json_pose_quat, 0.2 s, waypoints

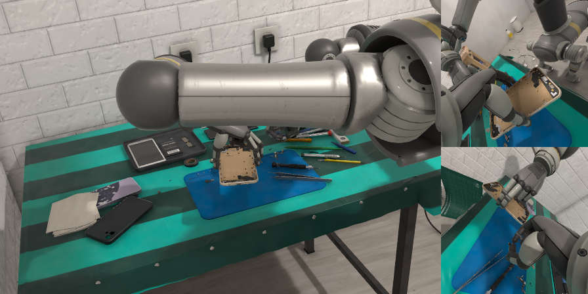R 592 204 117, -6 2 -100, 18 98 1, 0, tips 14 28 91, 15 46 92, 6 36 58, -9 34 52, -18 34 47. L 545 332 119, 0 0 -100, 26 97 0, 72, tips 12 4 104, 19 -80 105, 6 -81 105, -8 -36 47, -18 -35 42. Camera -275 594 636, 84 -24 -48, -32 -94 -10
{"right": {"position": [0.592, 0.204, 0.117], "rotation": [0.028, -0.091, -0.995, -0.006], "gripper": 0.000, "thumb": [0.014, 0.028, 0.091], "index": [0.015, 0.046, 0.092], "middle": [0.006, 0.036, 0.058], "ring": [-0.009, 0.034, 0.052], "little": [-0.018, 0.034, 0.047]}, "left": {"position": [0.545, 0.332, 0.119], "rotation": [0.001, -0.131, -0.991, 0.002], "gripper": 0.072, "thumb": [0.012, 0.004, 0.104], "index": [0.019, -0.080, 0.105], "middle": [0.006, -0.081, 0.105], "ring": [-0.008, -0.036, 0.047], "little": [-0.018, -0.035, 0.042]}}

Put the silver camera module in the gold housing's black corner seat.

{"right": {"position": [0.593, 0.200, 0.141], "rotation": [0.052, -0.151, -0.987, -0.003], "thumb": [0.015, 0.031, 0.090], "index": [0.015, 0.044, 0.091], "middle": [0.006, 0.036, 0.059], "little": [-0.018, 0.033, 0.047]}, "left": {"position": [0.533, 0.305, 0.124], "rotation": [0.004, -0.139, -0.990, 0.004], "gripper": 0.058, "thumb": [0.014, -0.026, 0.104], "index": [0.019, -0.062, 0.106], "middle": [0.005, -0.072, 0.105], "ring": [-0.008, -0.035, 0.047]}}
